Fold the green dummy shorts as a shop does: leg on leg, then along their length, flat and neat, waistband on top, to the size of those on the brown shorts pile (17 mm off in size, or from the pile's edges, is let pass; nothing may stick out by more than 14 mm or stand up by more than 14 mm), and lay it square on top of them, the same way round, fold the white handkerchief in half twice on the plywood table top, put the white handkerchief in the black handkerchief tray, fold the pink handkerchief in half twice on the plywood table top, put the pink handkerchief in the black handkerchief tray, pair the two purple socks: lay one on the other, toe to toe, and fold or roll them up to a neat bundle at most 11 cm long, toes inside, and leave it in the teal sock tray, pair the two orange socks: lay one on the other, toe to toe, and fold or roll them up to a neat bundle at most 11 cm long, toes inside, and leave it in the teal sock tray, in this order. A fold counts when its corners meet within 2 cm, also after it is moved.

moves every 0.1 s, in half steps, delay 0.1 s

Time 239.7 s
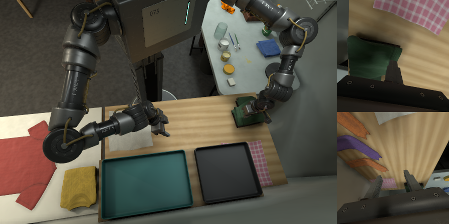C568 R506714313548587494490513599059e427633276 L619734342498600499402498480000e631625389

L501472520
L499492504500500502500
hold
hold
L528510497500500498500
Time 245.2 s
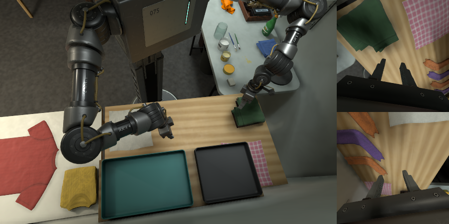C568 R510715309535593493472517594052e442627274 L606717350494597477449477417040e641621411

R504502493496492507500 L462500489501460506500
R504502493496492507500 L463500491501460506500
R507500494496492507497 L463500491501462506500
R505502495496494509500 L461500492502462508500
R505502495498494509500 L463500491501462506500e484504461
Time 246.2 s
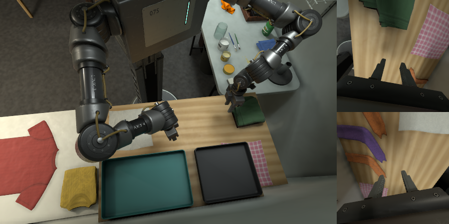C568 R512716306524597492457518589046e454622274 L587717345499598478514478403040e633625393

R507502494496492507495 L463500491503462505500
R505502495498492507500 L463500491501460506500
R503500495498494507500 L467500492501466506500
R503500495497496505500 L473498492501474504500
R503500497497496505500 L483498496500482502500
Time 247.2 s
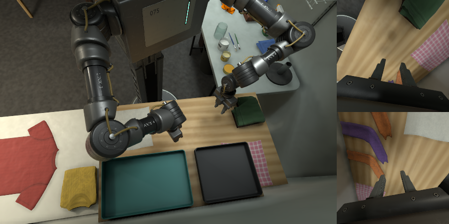C568 R514716304516598490449518584041e461621275 L575716343502598481553482417040e625627381

L500500500 B500500529
R503500503 B500500545
L505502505 B500500556
B500500565
R502500501 B500500570
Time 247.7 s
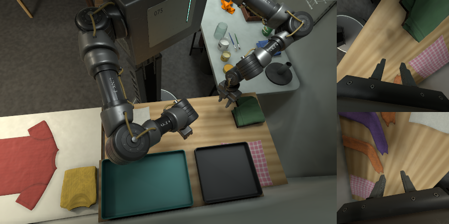C568 R527717309518598492439518577041e479621274 L584716354505598481562482424040e628627398

B500500572
L498498500 B500500570
B500500564
B500500556
B500500545
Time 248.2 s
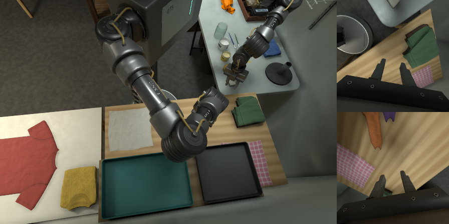C568 R554717323519598496421517559041e516621277 L597717382509598483580482443040e628628436

B500500531
L497500497 B500500516
R495500497 L497500495 B496500505
B486500499
R496498499 B473500499
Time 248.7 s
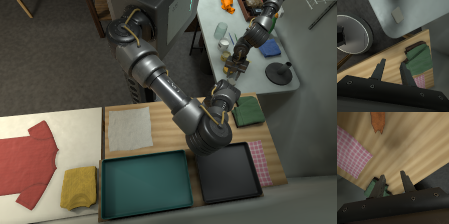C568 R563717331519598498415517550041e530621281 L599717394511598484585482451040e625628451

B460500500
B450500501
B443500501
B439500502
B439500502
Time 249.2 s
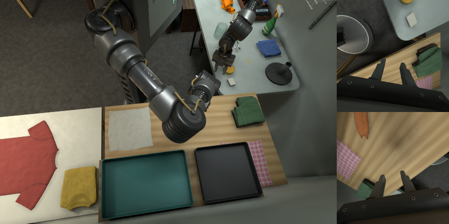C568 R543716342519598498415518550041e510621292 L579717405511598484585482451040e606628462

B443500501
B450500501
B459500501
B472500501
L505502497500500502500 B485500500
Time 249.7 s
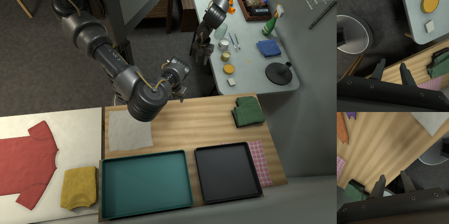C568 R518716357520598498415518550041e486621307 L554716420512598484586482452040e580628477

B496500497
B501500489
B501500479
R498500499 B500500468
L494496500 B500500458
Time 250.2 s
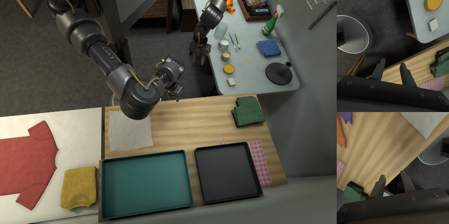C568 R514717357519598498417517552041e479621307 L552717418510598484584483449040e578628475

R493498498 B500500449
R497500497 B500500442
L501502498 B500500435
B500500430
B500500425
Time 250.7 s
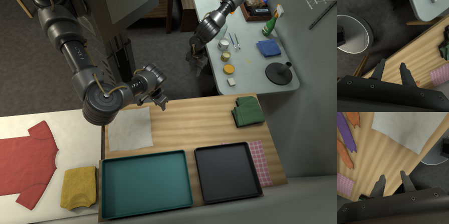C568 R494717343519598494429517568041e450621302 L544717396507598482573483433040e582628446

R496498501 L496498501 B500500421
B500500420
B500500420
B500500421
B500500423
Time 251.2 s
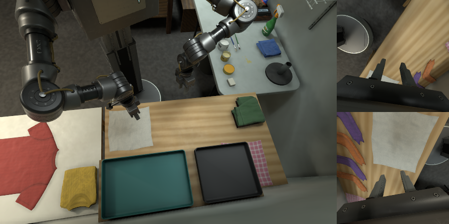C568 R462717331516598489451518586041e408621304 L525717367501598481550483415040e576628404

B500500427
B500500433
B500500440
R502500501 B500500447
B500500456
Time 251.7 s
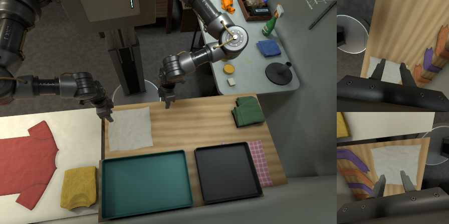C568 R431717329513598485476518595041e373621317 L501716347496598481526483405040e560628369

B500500466
L502500501 B500500476
B500500486
R504500501 L504500501
hold
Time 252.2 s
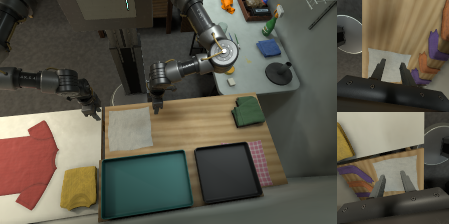C568 R418717330511598484487518598041e358621325 L490716340494598482515483403040e551628355

hold
R500498500
hold
hold
hold
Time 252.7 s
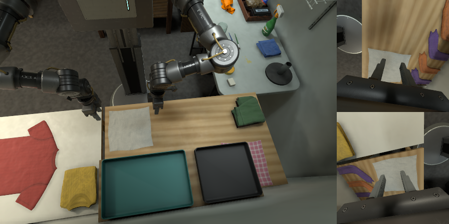C568 R418716330511598484487518598041e359621325 L490717340494598482515483403040e551628356

R500500500
hold
hold
hold
R505508486502500500497 L495508487502500500500
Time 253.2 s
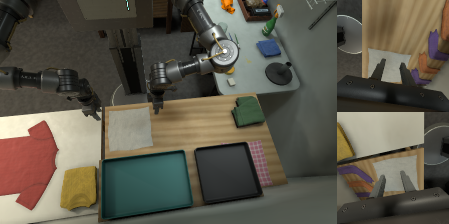C568 R418716330511598484487518598041e359621325 L490717340494598482515483403040e551628356

R509518471502500501500 L492518469504500499496
R517532452505500503500 L487532450506500499500
R519542439505500505493 L484542438506500499492
R520550435507500504500 L483550434508500498500
R519552437507500504500 L485552434508500498500
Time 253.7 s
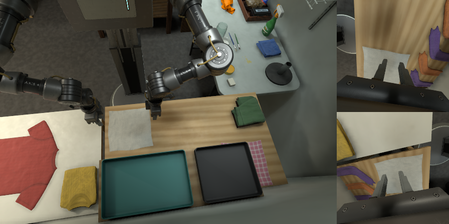C568 R421722322509599487487514598032e361624325 L488722332495599485515486402032e546631354

R518554442505498503500 L486552438506500499500
R517554444505498503494 L489554441506500499494
R517556446505500505500e559530505 L491556442506500499500
R517558446507500504500e566530508 L494558446508500498500
R515562447509500504500 L496562445510500499500
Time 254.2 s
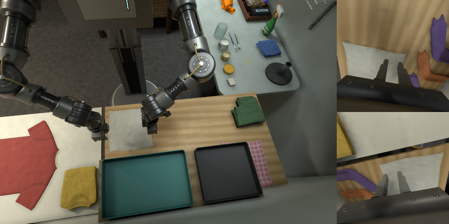C568 R425736307506600493486507599026e373632326 L484736316497600492514493401026e532638350

R513564447511500503500 L496564445511498501500
R509564456509500502500 L499564455511498501500
R506566467506500500500 L500566469508500500500
R502558483504500501500 L502558483504500499500
R500546494 L500546494e414538520
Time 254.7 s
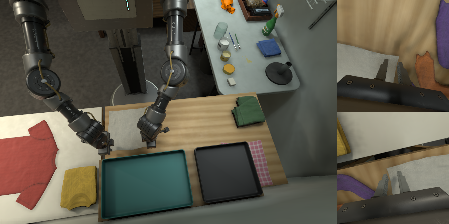C568 R428753296504600502485498599026e394645332 L484752304496600502515503401026e507648350

R500528498 L501528498e450524515
Le479510507
hold
R500502498 L500502498
hold
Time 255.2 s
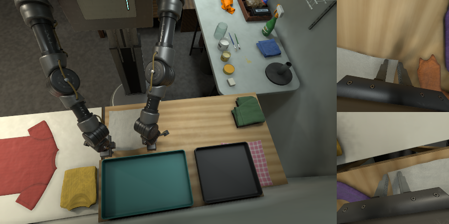C568 R429759295503600503485497599026e403652338 L484759304496600502515503401026e495654353

hold
R500502500 L500502502
R500502500500500500496 L500502502500500500496
R499502502
R499502504500500500492 L500502502500500500496
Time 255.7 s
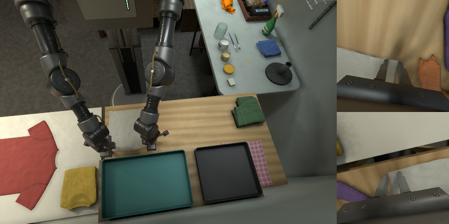C568 R429759295503600503485497599026e403652338 L484759304496600502515503401022e495654353

R499502504 L499502504
R499504504502502500496 L499502504502500501496
R499502504 L501502504
R499502504 L501502504
hold
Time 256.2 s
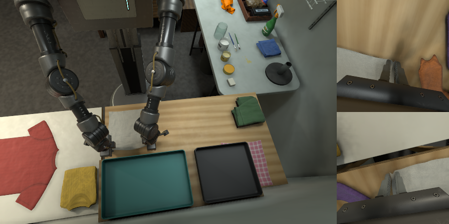C568 R429759296503600504486497599014e402652337 L483759304496600503515504401014e496654353

L500502502
hold
hold
R499502504500500500496 L501502504500500500496
R499502504502498500493 L499502504502500500493
R497502505 L499502504
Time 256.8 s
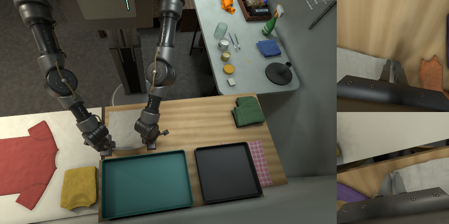C568 R428759296503600504486497599011e401652337 L483759305496600503515504401014e498653352

R497504505502500501495 L499502504
R497502505 L501502506502500500495
R499502504
hold
L500502502
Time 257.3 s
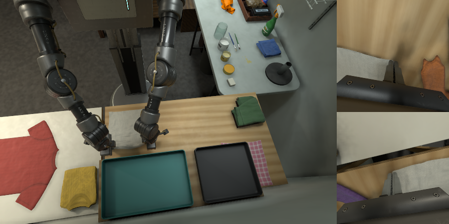C568 R428759297503600505485495599002e401652337 L483759306496600504515505401002e497653352

hold
hold
hold
hold
hold
Le491508504
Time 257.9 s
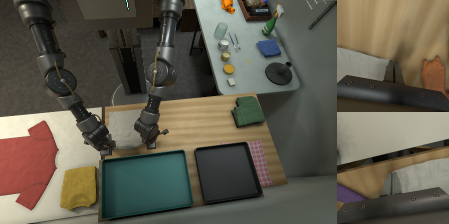C568 R428759297503600505485495599002e401651337 L483759306496600505515505401002e497653352

hold
Re508512506
hold
Re519518516
hold
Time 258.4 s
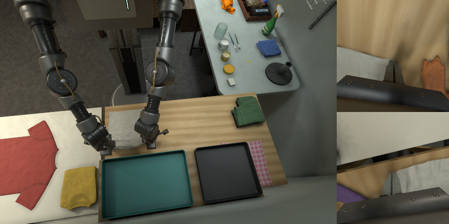C568 R428759297503600505485495599002e401653337 L483759306496600505515505401002e496654353

R498506507e516516514 L501504506
R496504517e466512494 L499502513498500500500e547502498
R497486513494500500500e407508476 L499484511494500500500e588500498
R497464505485500498500e371506471 L500466506485500500500e618496503
R497448503479500497500 L499450504479500497500e619490506
